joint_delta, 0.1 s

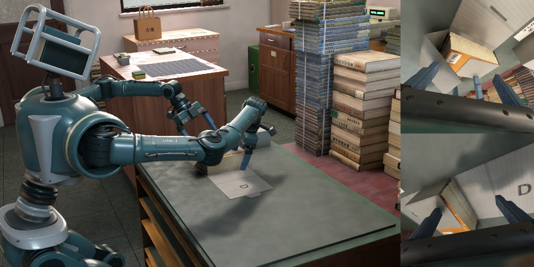R joints 78 22 -64 51 -93 97 53, 593 -157 74, -11 32 -94, -44 -86 -24, 110. L joints 90 27 -88 90 88 -58 -24, 548 -3 126, 28 -48 -83, 96 12 26, 110. Torso joints 249. Base. Camera -401 -1331 726, 54 77 -34, 80 -59 -5

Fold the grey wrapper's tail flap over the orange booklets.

R500492493487495504499500 L499498500495501500502500 B500500500
